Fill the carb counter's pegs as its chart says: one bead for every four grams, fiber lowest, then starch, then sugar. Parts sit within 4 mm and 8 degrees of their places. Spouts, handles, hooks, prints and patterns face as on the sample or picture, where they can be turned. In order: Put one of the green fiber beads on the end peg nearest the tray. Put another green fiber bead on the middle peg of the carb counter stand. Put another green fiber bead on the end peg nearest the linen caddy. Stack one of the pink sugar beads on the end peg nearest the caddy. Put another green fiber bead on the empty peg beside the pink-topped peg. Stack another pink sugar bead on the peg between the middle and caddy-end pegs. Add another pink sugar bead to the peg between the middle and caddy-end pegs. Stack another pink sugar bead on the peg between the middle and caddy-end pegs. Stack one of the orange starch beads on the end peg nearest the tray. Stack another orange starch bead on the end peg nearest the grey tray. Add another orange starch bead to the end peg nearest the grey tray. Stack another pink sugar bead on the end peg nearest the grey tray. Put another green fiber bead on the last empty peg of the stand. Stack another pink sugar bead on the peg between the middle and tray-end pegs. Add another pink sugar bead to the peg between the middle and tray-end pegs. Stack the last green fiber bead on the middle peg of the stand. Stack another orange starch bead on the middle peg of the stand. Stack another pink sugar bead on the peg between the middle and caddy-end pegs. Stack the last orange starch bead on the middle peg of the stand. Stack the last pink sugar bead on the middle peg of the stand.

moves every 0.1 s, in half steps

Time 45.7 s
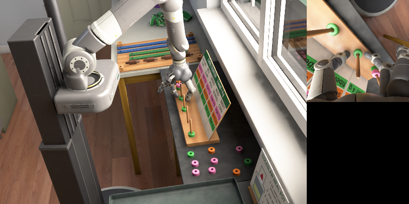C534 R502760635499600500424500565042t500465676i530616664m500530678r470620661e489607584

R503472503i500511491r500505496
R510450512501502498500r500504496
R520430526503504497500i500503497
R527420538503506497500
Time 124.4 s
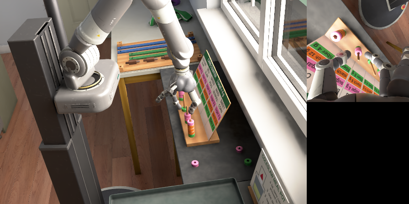C534 R503740583500600500424500565040t500467676i530624658m500530678r470623658e471587548

R485442440i500501499r500502498
R508460427
R531476412
R546492406
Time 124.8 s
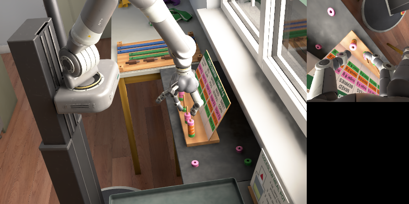C534 R506732566500600500424500565040t500467676i530625657m500530678r470624657e459582537

R553504408
R558510411500502500500
R560514412501504498500
R562516412506508492500
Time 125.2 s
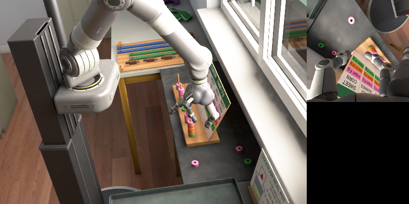C534 R519735547501600502425499566040t500467676i530625657m500530678r470624657e460588525

R561518414511516488500
R561520416514520484500
R564524419515522481500
R568528425515524479500
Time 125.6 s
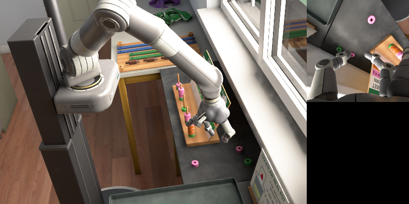C534 R534739529513598512436499577040t500467676i530625657m500530678r470624657e458598510

R570532432515524479500
R573540450513522480500
R575546472510520478500
R572552498509518481500
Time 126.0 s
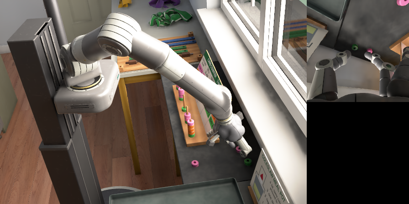C534 R550749519529594518449499586040t500467676i530625657m500530678r470624657e460612498

R565556515508516485500
R544546517504510491500
R522532512
R509516508499500496500
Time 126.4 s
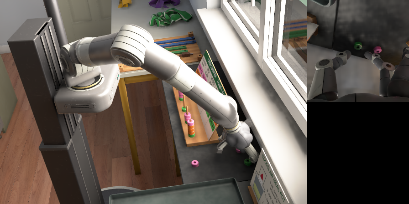C534 R558758522535592519454499589040t500467676i530625657m500530678r470624657e467621498

R503506503
hold
hold
R501500502
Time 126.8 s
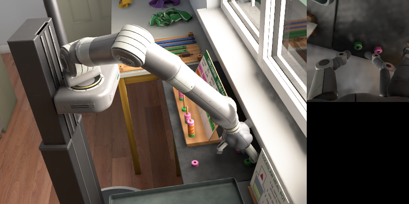C534 R558758522536592518454500589040t500467676i530625657m500530678r470624657e468622498

hold
hold
R501510502
R501524502
R501530502
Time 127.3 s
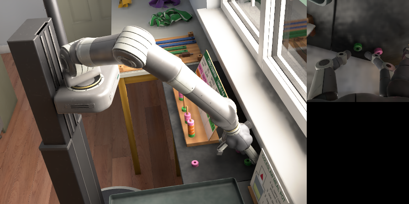C534 R559761522536592519454500589040t500467676i530625657m500530678r470624657e469624498

R500526500t500503500m500496500
R498520499t500510500m500494500
R500512500t500510500
R500504500t500505500m500494500
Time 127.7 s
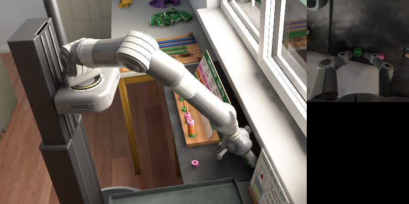C534 R559765522536591518454500589029t500474676i530625657m500526678r470624657e471627498

R500502500t500504500m500494500
Rt500503499i500498502m500495498r500499501
Rt500506498i500494505m500491497r500495505
Ri500493506r500493506
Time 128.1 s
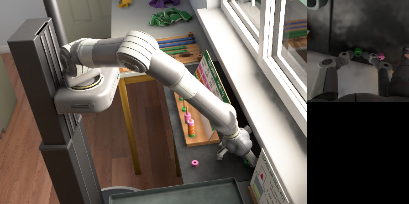C534 R559765522536591518454500589024t500476676i530623658m500523678r470624658e471627498

Rt500506498i500492506r500493506
R498500501i500492506r500492506
R491492498i500492506r500492506
R481480493500498500500t500505499i500492505m500493498r500492506
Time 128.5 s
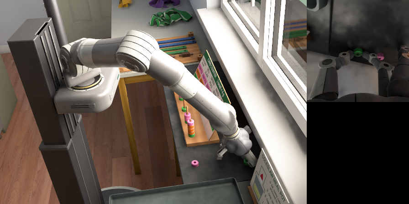C534 R558765522536592518454500589023t500476675i530613666m500523678r470614665e470626498

R465456485500488500500t500503500i500492505m500496499r500492505
R446438484502480499500i500493504r500496503
R436430502502472499500t500503499i500498501r500499500
R433432527501468502500t500504498m500494498r500499500
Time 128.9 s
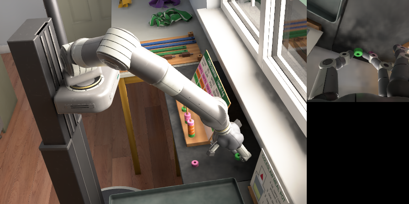C534 R547753520534591523443500582024t500476676i530605671m500523678r470608670e456619491

R437440555501466502500t500505498i500500501r500500499
R442452573500466500500i500498502m500492497r500496502
R447462586502474499500t500505498i500495503r500494503
R454468594502486501500m500491497r500493504
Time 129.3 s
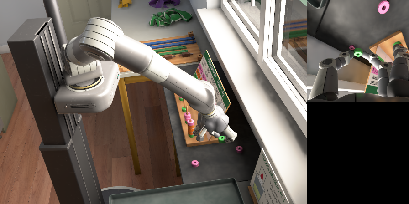C534 R534742535528591530426501567023t500476676i530604672m500523678r470605671e448610492

R457474597501494502500t500505499i500496502m500493498r500493504
R459476599t500503499m500496499r500498501
R460478601i500502499m500495498r500503499
R460482601t500504499m500494498
